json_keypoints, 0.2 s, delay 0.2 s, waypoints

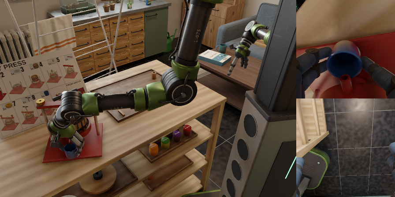R 595 -223 65, 5 2 -100, 52 -85 1, 126, tips 0 -75 146, 12 74 147, -12 74 147. L 111 671 46, 9 -6 -99, 30 95 -3, 40, tips 0 29 145, 12 -29 147, -12 -29 147. Base. Camera -570 470 718, 82 -12 -56, -15 -99 0
{"right": {"points": [588.8, -226.2, 185.2, 556.7, -161.0, 65.0, 632.6, -285.9, 65.8], "thumb": [0.0, -74.8, 145.6], "index": [11.5, 73.6, 146.7], "middle": [-11.5, 73.6, 146.7]}, "left": {"points": [100.2, 678.7, 165.5, 119.9, 699.8, 45.1, 101.8, 642.2, 47.3], "thumb": [0.0, 28.7, 145.1], "index": [11.5, -29.0, 146.6], "middle": [-11.5, -28.6, 146.9]}, "base": [0.0, 0.0, 0.000]}

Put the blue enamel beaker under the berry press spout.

{"right": {"points": [588.9, -227.0, 185.4, 557.0, -161.8, 65.2, 632.8, -286.6, 66.0]}, "left": {"points": [106.5, 678.8, 164.3, 124.2, 693.1, 44.3, 110.4, 649.1, 45.9], "thumb": [0.0, 19.5, 143.0], "index": [11.5, -21.5, 145.0], "middle": [-11.5, -18.6, 144.9]}, "base": [-0.1, 0.2, 0.000]}
